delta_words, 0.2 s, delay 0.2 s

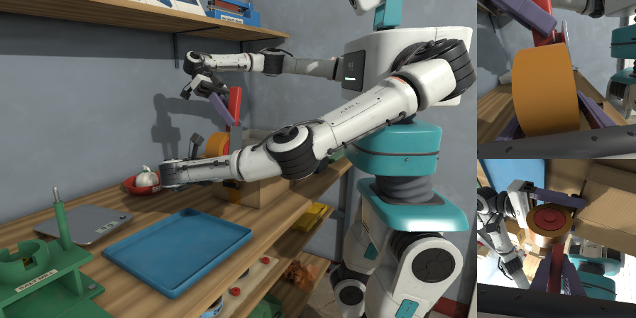R -18 138 863, 50 67 -55, 55 24 80, 22. L -19 269 870, 56 17 81, 82 1 -57, 84. Base. Camera 400, -1 28 96, 100 3 0

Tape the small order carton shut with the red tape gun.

R right 4 up 7 away 6 tipaway 1 tipright 1 close 22 L down 5 near 1 tipnear 1 close 1 B500500500
